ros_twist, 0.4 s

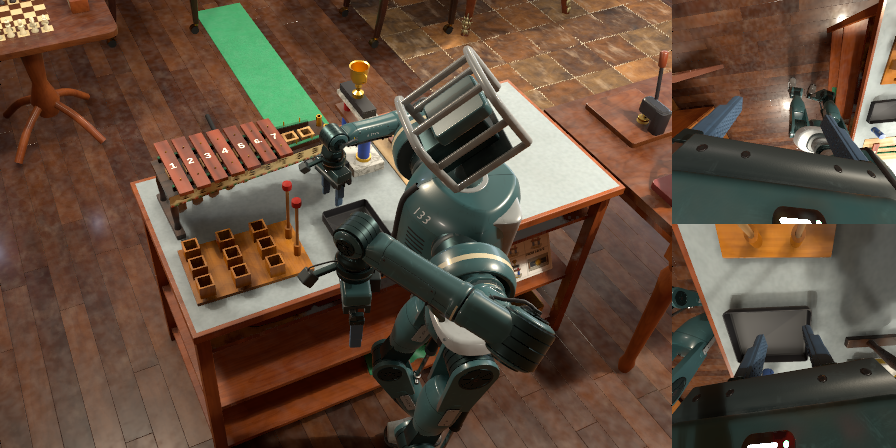R 261 -396 153, 0 0 -100, 51 -86 0, 50. L 292 296 509, 0 0 -100, 0 -100 0, 110. Base. Camera 418 1110 1577, -8 -70 -71, -100 9 2

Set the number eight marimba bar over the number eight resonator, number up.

right_twist: {linear: {x: 0.000, y: 0.000, z: 0.000}, angular: {x: 0.00, y: 0.00, z: -0.01}}
right_gripper: {position: 0.050}
left_twist: {linear: {x: 0.000, y: 0.000, z: 0.000}, angular: {x: 0.00, y: 0.00, z: 0.00}}
left_gripper: {position: 0.110}
cmd_vel: {linear: {x: -0.032, y: 0.000}, angular: {z: -0.012}}
